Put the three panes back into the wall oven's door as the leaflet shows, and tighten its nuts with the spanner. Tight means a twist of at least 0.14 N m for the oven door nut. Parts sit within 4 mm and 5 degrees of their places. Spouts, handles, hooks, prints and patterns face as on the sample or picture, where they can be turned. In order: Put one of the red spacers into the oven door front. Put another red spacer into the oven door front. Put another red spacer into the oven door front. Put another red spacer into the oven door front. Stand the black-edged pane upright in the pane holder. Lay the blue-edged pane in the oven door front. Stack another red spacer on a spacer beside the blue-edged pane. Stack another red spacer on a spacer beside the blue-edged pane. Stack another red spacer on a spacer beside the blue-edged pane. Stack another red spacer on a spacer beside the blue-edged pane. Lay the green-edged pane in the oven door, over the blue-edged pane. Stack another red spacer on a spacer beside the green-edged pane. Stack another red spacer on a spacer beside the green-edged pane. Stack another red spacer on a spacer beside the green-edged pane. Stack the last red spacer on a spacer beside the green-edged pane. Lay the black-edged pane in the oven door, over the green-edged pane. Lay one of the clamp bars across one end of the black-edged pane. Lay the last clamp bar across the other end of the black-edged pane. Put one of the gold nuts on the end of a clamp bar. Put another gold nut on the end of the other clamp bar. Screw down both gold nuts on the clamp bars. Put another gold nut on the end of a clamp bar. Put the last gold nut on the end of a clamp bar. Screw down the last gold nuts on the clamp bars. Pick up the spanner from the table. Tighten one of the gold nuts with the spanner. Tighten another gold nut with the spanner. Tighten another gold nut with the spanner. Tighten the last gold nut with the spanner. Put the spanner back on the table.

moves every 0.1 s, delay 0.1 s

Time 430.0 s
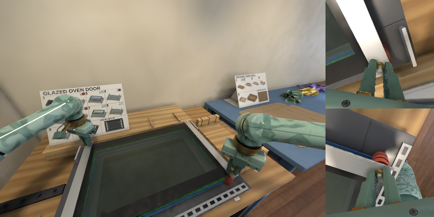C530 R566605311500600501573501431013e623538269 L408606346500600500407500538013e382562279 E500530

R500499500500526500508 L499500498499527500508
R500499500500511500500 L499500498500512500500
hold
hold
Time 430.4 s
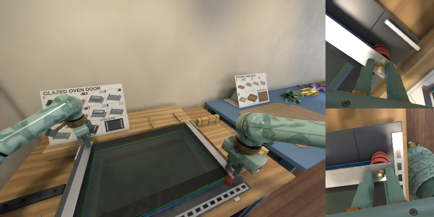C530 R566605311500600500539500408021e623537269 L408606345500600500431500572021e382564279 E500530

R500500500501492500500 L500500499500494500500
R500500499501479500500 L500499499500484500500
R500499499500466500500 L500499499500473500500
R500500500500456500500 L500499500500464500500
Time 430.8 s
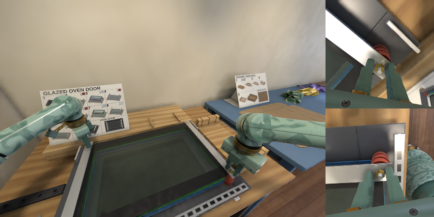C530 R566605311500600501552501415021e623537269 L408606345500600500423500564021e382563279 E500530

R500500500500451500500 L500499500500460500500
R500500499500449500500 L500500499500460500500
R499499499500449500500 L500500499500460500500
R500499499500449500500 L500499500500459500500
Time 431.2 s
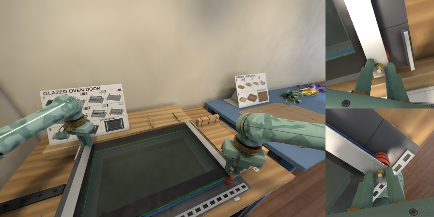C530 R566605311500600501596501471021e624541268 L408606345500600500401500511021e381561279 E500530

R500500500500448500500 L500499500500458500500
R500500500500448500500 L500500499500459500500
R500500499500448500500 L500499500500459500500
R500500499500449499500 L500499500500459500500
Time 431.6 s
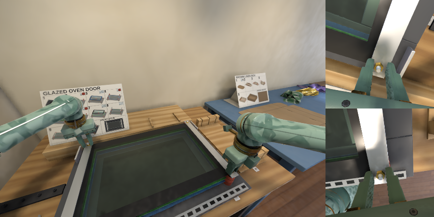C530 R565605311499600501588500548021e624544268 L408606345500600500413499450021e380558279 E500530

R500500500500449500500 L500499500500459500500
R500499500500449500500 L500500499500459500500
R500499499501449500500e500503500 L500499499500459500500
R499500499501449500500 L500499499500459500500
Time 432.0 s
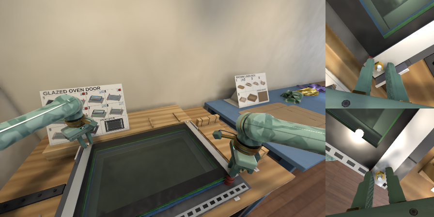C530 R566605312500600501528500596021e624547268 L408606345499600500460499408021e380555279 E500530

R500499500500449500500 L500499500501459500500
R500499500500448500500 L500500500500459500500
R500500499500449500500 L500499499500460500500
R500500499500449500500 L501499499500460500500
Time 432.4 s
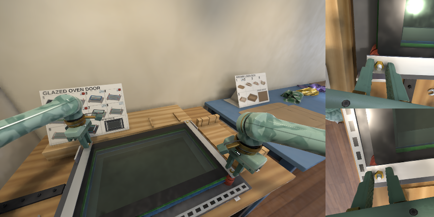C530 R565604311500600501451499587021e624549268 L407605345499600500522500402021e380553279 E500530

R500500499500449500500 L500499500500459500500
R500500500500448500500 L500500500500459500500
R500500500500448500500 L500500499501459499500e499491500
R500499499500449500500 L500499499500459500500
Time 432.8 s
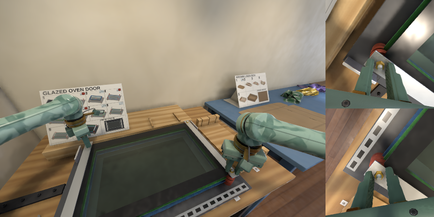C530 R565604311500600500404500527021e624552268 L408605345499600499575500434021e380551279 E500530

R500499499501449500500 L500499499500459500500
R500500500501449500500 L500500500500459500500
R500500500500453500500 L500499500500462500500
R500499499500462500500 L500499499500470500500
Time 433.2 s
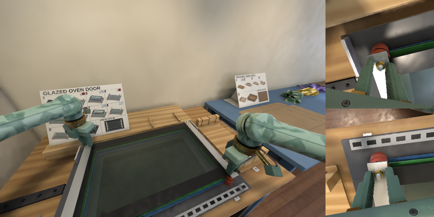C530 R565605311500600501413501450021e623556268 L407606345499600500600501492021e380547279 E500530

R500499499500473500500 L500499499500479500500
R500500499500488500500
R500500500 L500499500501498500500
hold
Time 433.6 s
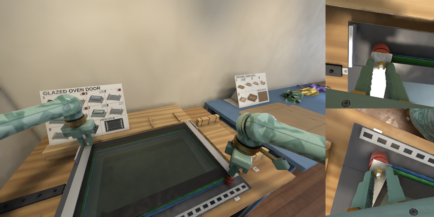C530 R566604311500600501440501420021e623558268 L407605345499600499597501524021e380546279 E500530

hold
R500499500500500500497 L500500500500500500497
R500499500500500500496
R500500499 L500500499500500500497
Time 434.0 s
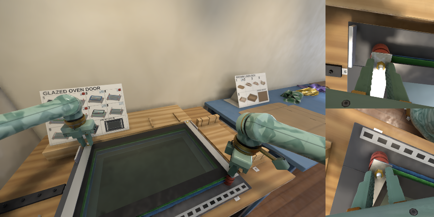C530 R566604311500600501440501420018e623558268 L407605345499600500597501524018e379546279 E500530

R500500499500500500497
L500499499500500500497
R500499499500500500497
L499499500500500500497
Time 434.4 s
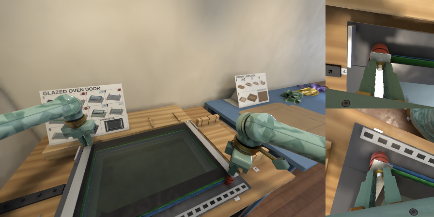C530 R566605311500600501440501420014e623558268 L408606345499600500597501524013e379546279 E500530

hold
R499499499500508500500 L499499499500506500500
R499499499500521500500 L499499499500516500496
R499499499500534500500 L499499499500526500509
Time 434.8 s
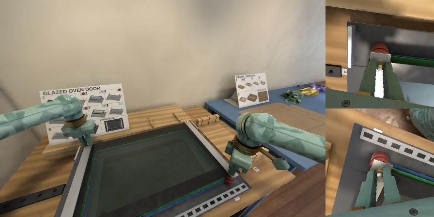C530 R566605311500600501436501423012e623558268 L408606345500600500598500521012e379547279 E500530

R499499499500545500500 L499499499500534500500
R499499499500550500500 L499499500500537500500
R499499499500552501500 L499499499500538500500
R499499499500552501500 L500499499500539500500
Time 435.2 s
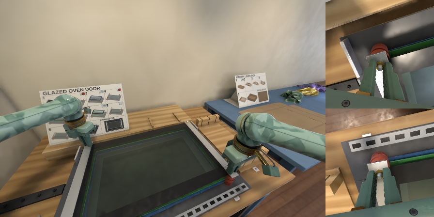C530 R566605312500600501403501475012e623555268 L407606345500600500596500473013e379549279 E500530

R498499498500552500500 L500499499500539500500
R498499499500553500500 L500499499500539500500
R498499499500553501500 L500499499500540500500
R498499499500552501500 L500499499500540500509
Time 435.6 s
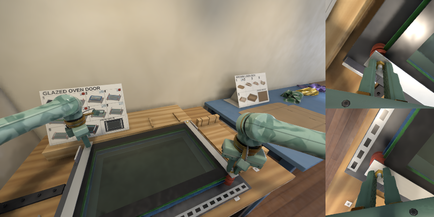C530 R566605311500600501415500552012e624552268 L407606345500600500564500423014e379551279 E500530

R497499499500553501500 L501500499500539500500
R497499499500553501500 L501500499500539500500
R497499499500552501500 L501500499500539500500
R497499499500552500500 L501500498500539500500
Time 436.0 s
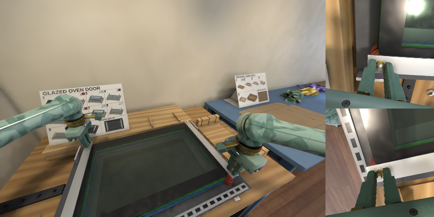C530 R566605311500600501478499598012e624549268 L407606345499600500509500400014e380554279 E500530

R497499500500552501500 L501500498500539500500e500502500
R497499500500553501500 L500500498499540500509
R498499500500553501500e499490501 L500500498499539500500
R498499500501552501500 L499500498500539500500
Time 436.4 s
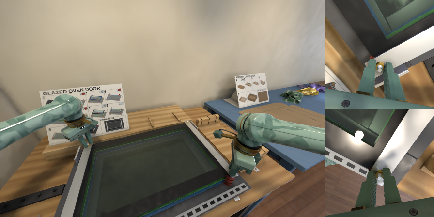C530 R566605311500600501555499584013e624546268 L408605345499600500451500413015e380555279 E500530

R498499500501552500500 L499500499500539500509
R498499500500553500500 L499500499499539500500
R498499500500553501500 L499500499500539500509
R498499500501552501500 L499500499500539500500
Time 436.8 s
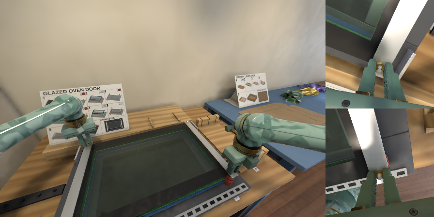C530 R566605311501600501598499519012e623542269 L408606345500600500410500456014e380558279 E500530

R498499500501553501500 L499500499500540501497
R498499500500548501500 L499500499500536500509
R498499500500540500500 L499500499500529500500
R498499500500528500500 L499500500500520500500
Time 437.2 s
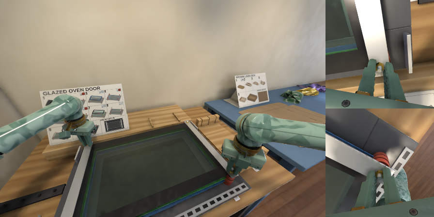C530 R565605311500600501584500446013e623539269 L408606345500600500401500513014e381561279 E500530

R498499500501513501496 L499500500500509500500
R498499500501503501509
hold
hold
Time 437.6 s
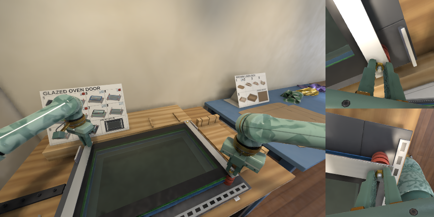C530 R565605311500600501568501427014e623539269 L407606345500600500405500531014e381561279 E500530

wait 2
R499499500500500500510 L500500499500500500510
hold
L500500500
hold
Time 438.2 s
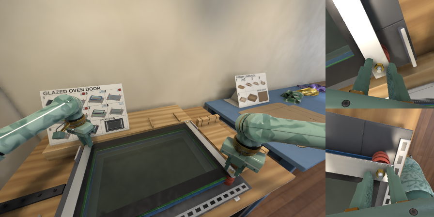C530 R565605311500600501568500427024e623538269 L408606345500600499405500531024e382561279 E500530

hold
hold
R500492499 L500492499
R500483499 L501484498500499500511
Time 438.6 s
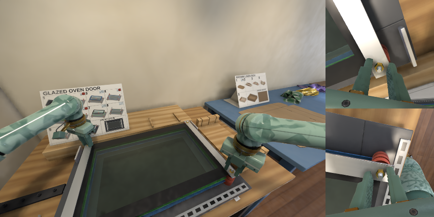C530 R565605311500600501568501427024e623538269 L408606345500600499405500531024e382561279 E500530

R500475500 L502480493500497500500
R500472500 L505481485500494500500
R499475499 L509488473500490500500
R500482499 L513496462500485500500
